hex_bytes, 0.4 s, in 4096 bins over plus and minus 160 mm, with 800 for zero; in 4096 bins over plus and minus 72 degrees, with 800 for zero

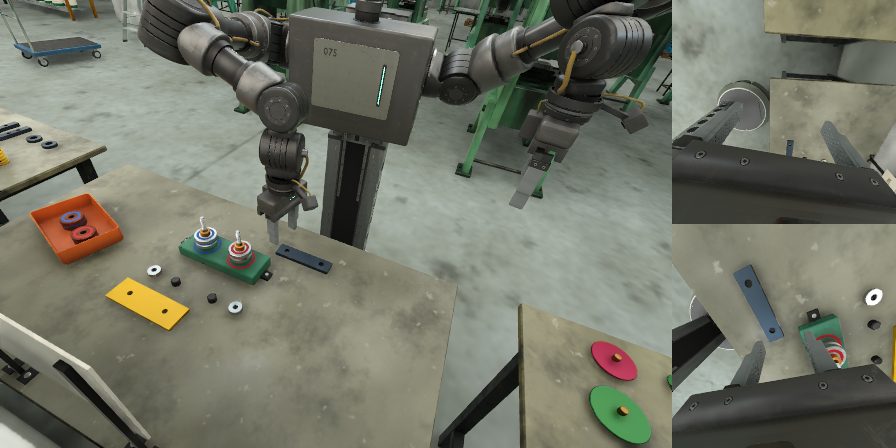R -72 507 552, 0 100 0, -54 0 -84, 55. L 349 274 460, 0 100 0, -54 0 -84, 110. Base. Camera 612, 6 65 76, 100 -10 0

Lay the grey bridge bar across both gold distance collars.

9746A2A528027FE72D80D800800800800800800000800800800
